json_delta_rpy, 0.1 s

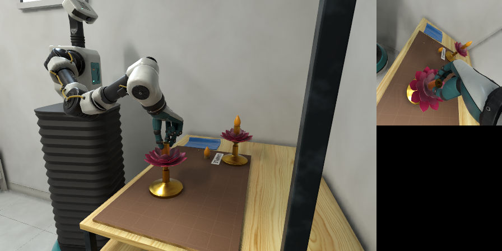R 524 -457 175, 0 0 -100, 47 88 0, 19, tips 15 29 124, 24 63 126, 6 64 126, -10 40 64, -21 39 58. Base. Camera 645 -1087 407, -7 96 -26, 100 8 1

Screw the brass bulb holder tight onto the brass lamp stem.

{"arm": {"position": {"x": 0.3, "y": -0.4, "z": -0.7}, "rotation": {"roll": 0.0, "pitch": 0.1, "yaw": -6.2}, "grip": 0.04, "thumb": {"thumb_x": 0.2, "thumb_y": 1.3, "thumb_z": -0.4}, "index": {"index_x": -0.1, "index_y": -0.9, "index_z": -0.2}, "middle": {"middle_x": 0.2, "middle_y": -0.9, "middle_z": -0.3}, "ring": {"ring_x": 0.0, "ring_y": 0.1, "ring_z": -1.2}, "little": {"little_x": 0.3, "little_y": -0.4, "little_z": -0.9}}}
